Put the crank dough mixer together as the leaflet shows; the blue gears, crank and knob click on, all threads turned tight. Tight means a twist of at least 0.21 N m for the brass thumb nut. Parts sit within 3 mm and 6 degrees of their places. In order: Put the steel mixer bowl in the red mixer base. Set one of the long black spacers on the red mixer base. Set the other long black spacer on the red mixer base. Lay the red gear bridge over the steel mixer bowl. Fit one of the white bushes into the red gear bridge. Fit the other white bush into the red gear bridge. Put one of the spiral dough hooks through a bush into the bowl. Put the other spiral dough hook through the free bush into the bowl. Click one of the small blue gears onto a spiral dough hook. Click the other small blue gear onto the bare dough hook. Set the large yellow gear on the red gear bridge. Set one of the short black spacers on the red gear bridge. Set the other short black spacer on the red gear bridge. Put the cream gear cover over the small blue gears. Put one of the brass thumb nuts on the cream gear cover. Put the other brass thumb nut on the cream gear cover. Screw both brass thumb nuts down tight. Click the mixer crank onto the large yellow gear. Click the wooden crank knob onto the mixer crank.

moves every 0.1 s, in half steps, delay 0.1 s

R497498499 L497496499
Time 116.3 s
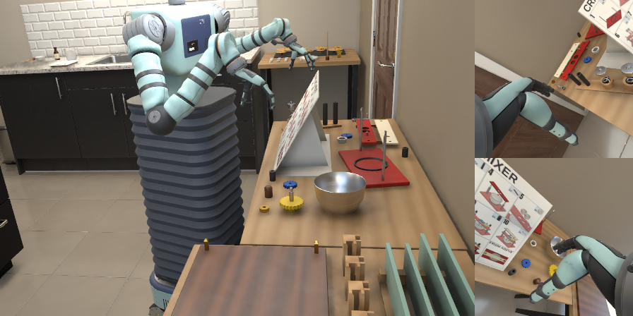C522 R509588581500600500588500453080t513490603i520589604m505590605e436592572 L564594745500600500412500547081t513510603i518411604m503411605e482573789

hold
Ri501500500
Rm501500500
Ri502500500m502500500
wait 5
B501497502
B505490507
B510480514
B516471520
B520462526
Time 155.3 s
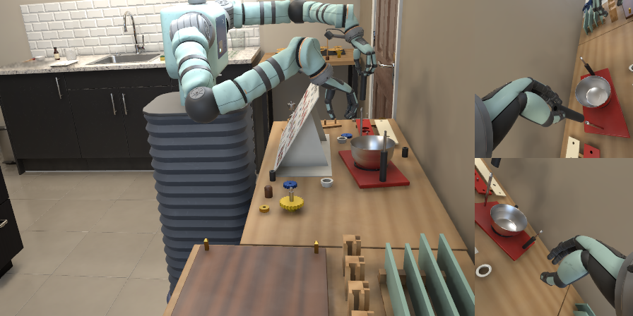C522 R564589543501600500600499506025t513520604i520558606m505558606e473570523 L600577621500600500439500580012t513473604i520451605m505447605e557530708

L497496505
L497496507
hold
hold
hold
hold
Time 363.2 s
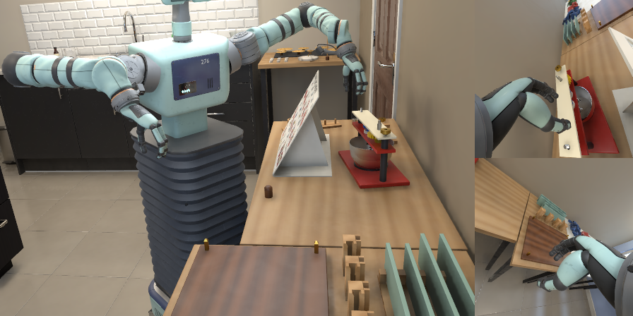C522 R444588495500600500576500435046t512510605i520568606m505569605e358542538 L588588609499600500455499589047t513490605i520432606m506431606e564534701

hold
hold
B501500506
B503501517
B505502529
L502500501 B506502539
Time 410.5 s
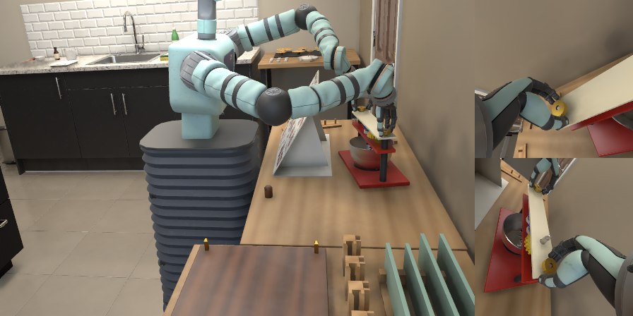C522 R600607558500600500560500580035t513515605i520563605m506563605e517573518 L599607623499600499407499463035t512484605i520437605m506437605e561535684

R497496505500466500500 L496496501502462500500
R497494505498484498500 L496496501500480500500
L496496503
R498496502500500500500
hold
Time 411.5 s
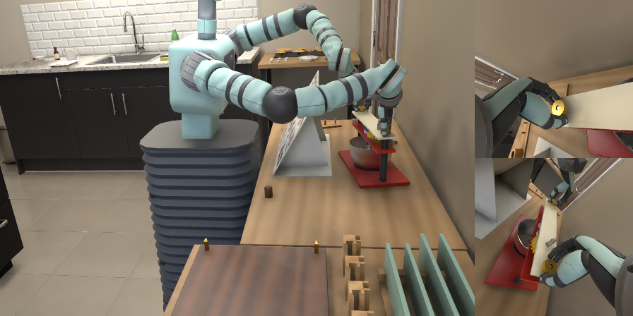C522 R600607559500600501541499591029t513518605i520560605m506561605e522573522 L599607623499600500419500442029t512481605i520439605m506439605e559533675

R498498502498524500500t500506500i500494500m500494500 L498496502500526500500t500499500i500505500m500505500
R498496502500542500500t500505500i500494500m500499500 L499498504500546500500i500505500m500505500
R498496500500564500500t500501499i500499499m499498499 L499498504500570500500t500500499i500505500m500505500
R498498500500580500500t501506498i499498499m499496498 L498498502498588500500i499500500m500505500e512522587
R496498501500590498500t501510497i499496498m499493497 L496498501498600500500t500496499i499502499m500501499
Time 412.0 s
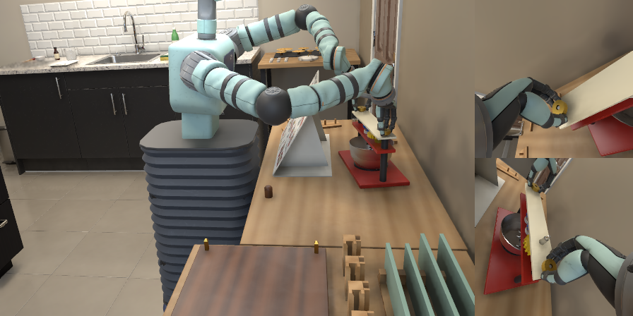C522 R600607559500600500574501568022t512522605i521556606m506558606e517572518 L599607623499600501402500482023t512480605i520444606m506446606e561535685

R496496501500594498500t502511497i499494499 L496498501500604500500t501492499i499504499m500501499
R498496500500594500500e509488506 L496496501500606500500t501488498i500507498m500504498
R498496500500594500500 L496496501498606502500t501488497i499509498m500506498
R496496501500594498500 L496498501498604502500
R496496501500592498500t500510497 L494498501498600500500t501491497
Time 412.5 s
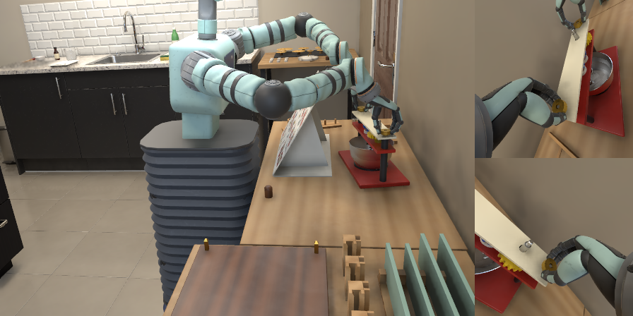C522 R600607559499600499599500486020t513523604i521556606m505557605e516568516 L599607624500600502431499573020t512476604i520442606m506445606e561543707

R496496501502592500500 L494498501498602500500m499507497
R496496501500594500500t500506498i498495498m500497499 L494496501498604502500t501492498i499511497
R496496501498586500500 L492496502498596502500
R496494501498574498500t500507499 L492496502498582502500
R496494503500552498500t501509498 L492496502498560502500
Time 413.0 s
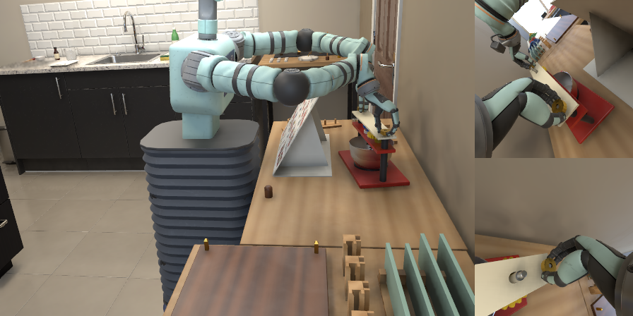C522 R600608558499600500556500417020t512522604i520556605m505555604e528563527 L600608623501600500516500599020t512476604i520442606m505446605e562558706

R496494503500532500500t502508498i500497499m501499500 L493496504500538502500
R496494503500516500500 L493496504500518502500
hold
Rt503510498i499496499 L493496506
Ri499495499m500498499 Lt504491498i499509498
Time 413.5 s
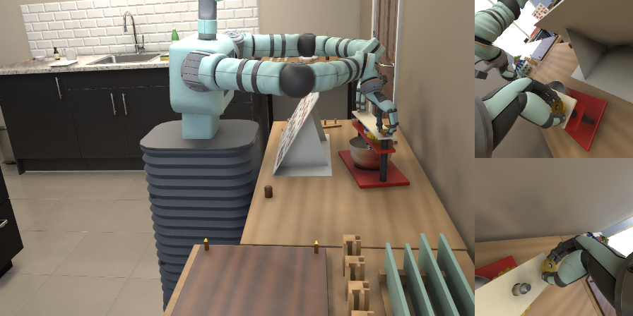C522 R599607559500600500537500407020t511522604i520556605m506555605e532560533 L600608623500600499539501592020t511477604i520443606m505446605e563562699

Rt503511497m499497499 L496496503500500500500
hold
Rt504511498
Ri499494499
L496496503500500500500
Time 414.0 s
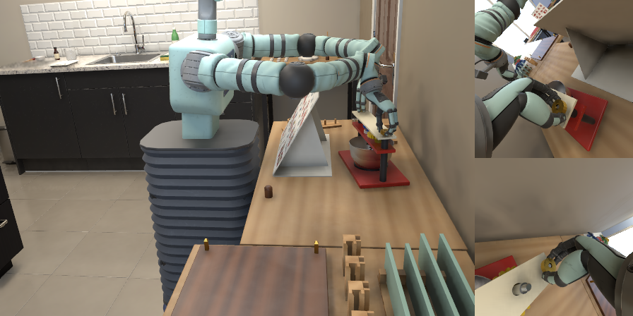C522 R599607559500600500537500407020t511523604i520556605m505555605e532560533 L600607623501600499539501592020t511477604i520443606m505446605e563562699

hold
Lm501505499
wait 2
R498496502500496500500t502506499i499497499m500499500 L493496506500494502500t502495499i499505499m500503499
R498496502500490500500t500501500i500501500m500501500 L491496506503486504500t499500500i499500500m499500499
R498496502500474500500t500499500 L493498506503472504500t500501500i500499500m499499499
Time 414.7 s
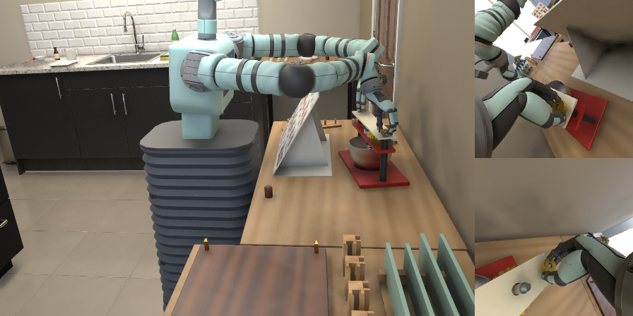C522 R600607559500600500539500408020t512523605i520556605m505555605e532560533 L600607623502600499538501593020t512477604i521443606m506446606e563562699

R496496503500458500500t500499500i500502500m500502500 L493498506500454502500t500502500i500498500m500499499
R496496501500438500500t500498500i500502500m500502500 L495498503500430502500t501502500i500498500m500499500
R496496501500420500500t500497500i500503500m500503500 L496498503500410502500t501503500i500497500m500499500
R498496502500412498500t501494500i500505500m500507500 L496496501500400502500t501506500i500494499m500494499
R498498500500410498500 L496496501500398502500m500493499
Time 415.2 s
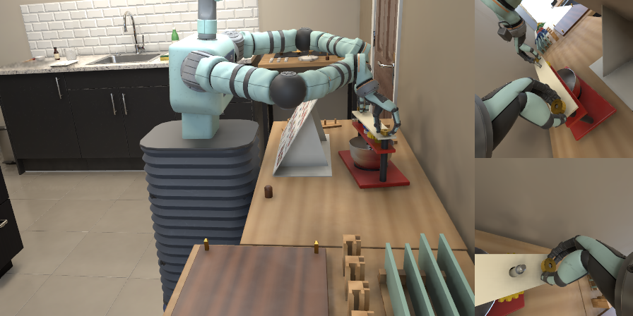C522 R599607559499600500577501436026t511520605i520559606m505558605e525565524 L599608623501600501486500599026t512479604i521440606m505442606e562556709

R498498498500410500500i500503500m500504500 L496496501500400500500i499497499
R498496498500410500500 L496496501500400498500i499500500m501498500e502450459
R498498500502408500500 L498496500500396498500
R498498500502406502500 L500496500500394498500i500501500
R498496500502406500500 L500496500502394500500m500501500
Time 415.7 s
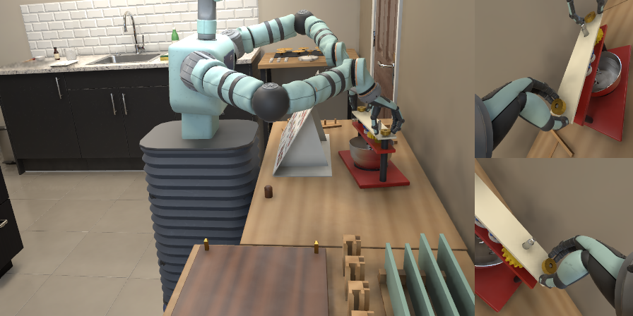C522 R599607559500600499599500517035t512515605i520563606m505564605e514570515 L599608624499600500411499545036t512484604i520436605m506436605e561540703

R498496502502406500500 L500496500502394500500e495468395
R498496502500414500500 L498496500502404498500
R498496502500424498500 L498496502502416500500
R499496504500444498500 L496496503502438500500
R497496505500464500500 L496496503502462500500
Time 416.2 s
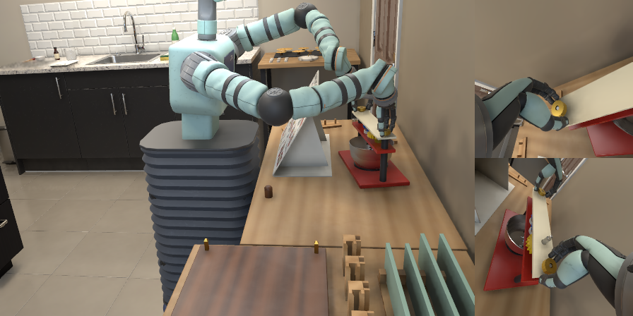C522 R599607558500600500560500580036t512515605i520563606m505564605e519573519 L599608623500600499407499463036t512484604i520437605m506437605e559533679

R497496505498482500500 L496496503502480500500
hold
R496496503500500500500 L496496503
hold
Rt500503500i500498500m500499501 Lt500499500i500501500m500501500
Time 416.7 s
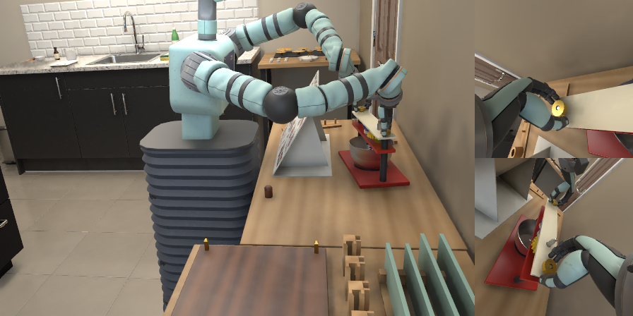C522 R599607559500600500539500592036t512515605i520563606m505564605e522573522 L599607623500600500420500440035t512484604i520437605m506437605e558532674

R498498502500502500500t500507500i500494500m500496501 L498498502500502500500t500495500i500505500m500504500
R498498502500504500500m500495500 L498498502500504500500
R498496502498506500500t500506500i500494500m500494500 L498498502500506500500i500504500m500504500
R496496503498508500500t500505500i500494500m500494500 L496496503500508500500t500496500i500504500m500504500
R496496503500520500500t500500499i500494500m500495500 L496496503500522500500t500501500i500504500m500504500
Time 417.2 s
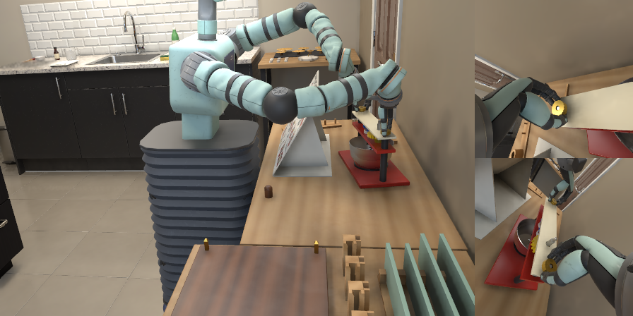C522 R600607559500600500542500591025t512521605i520558606m505559605e521573522 L599608623500600501418500442028t512481604i520441605m506440605e558532674

R498496502500538500500t501501499i500498499m500499499 L498498502498542500500i500504500m500504500
R498496502500558500500t501506499i499497499m500498499 L499498504498566500500i500505500m500504500
R498496500500578500500t501511498i499496498m500496498 L498498502500586500500i500499500m500504500
R496496501500588498500t501512497i499495498m500495498 L496496501500598500500i500499500m500504500
R496496501500592498500i499494498m500494498 L496498501498602500500t501497500i500503499m500501500e504534591
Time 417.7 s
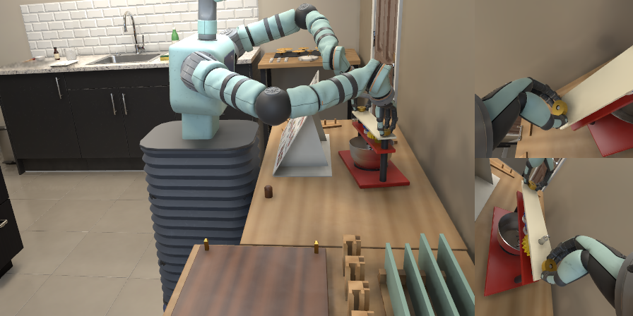C522 R600607559499600500577501564021t513523604i520555605m505557605e515571516 L599608623500600501401500488025t512481604i520444606m505446605e561535688

R498496500500594500500e505488503 L496498503498604502500t501492499i499506499m500502499
R498496500500596500500t501509498i499494499 L496498501498606502500t501489498i499508498m500504498
R498496500500594500500 L496498501498604500500t501490498
R498496500500592498500 L496498501498602500500e502560530
R496496499500594498500 L494498499498602500500t501494498i499509498e506584511
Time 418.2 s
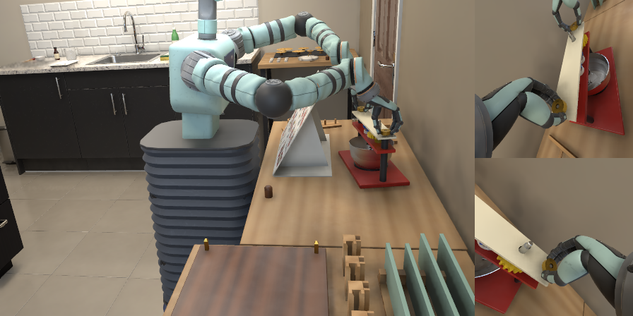C522 R600608559499600499599501490020t513524604i520555605m505557605e517567517 L599608623500600501428499570020t513477604i520443606m505445605e561544708

R496496499500594500500 L494498501498604502500
R496496499500588500500t500507499i499496499m500496499 L494498501498598502500
R496496499500578498500 L492496502498586502500
R496496501498556500500t499507498m500497499 L490496502500566502500
R494496501498536500500t499509498i499496499 L490498502500542502500
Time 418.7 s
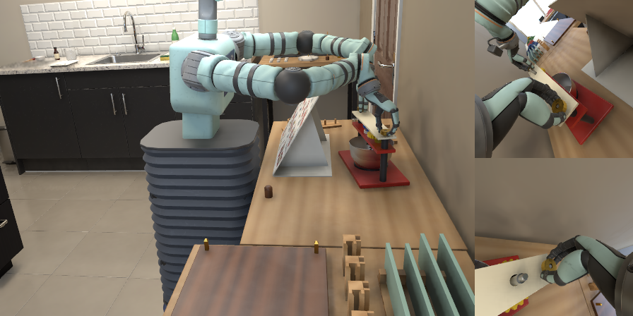C522 R600608559500600500552500415020t513522605i520555605m505556605e530562529 L600608623501600500520500598020t513476603i520442606m505445605e563561704

R494494501500520498500t500510497i499496499m500496499 L493496504500522502500
Rt500511497i499495499m500496498 L493496504
R494496501
hold
L495496503500500500500
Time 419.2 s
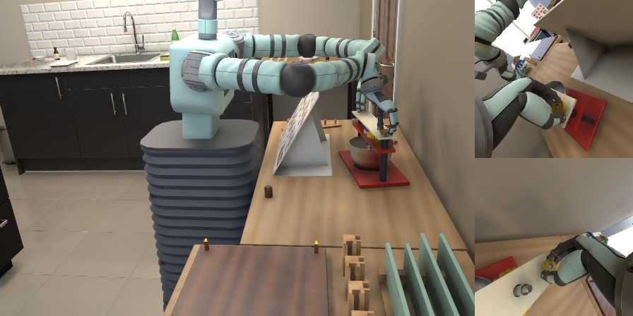C522 R600607559500600500537500407020t513523604i520555606m505556605e533560533 L600608623500600500540500592020t512476603i520443606m505445605e563562699

hold
L495496503
R496496503500500500500
hold
L496496503500500500500t503494499m500505498
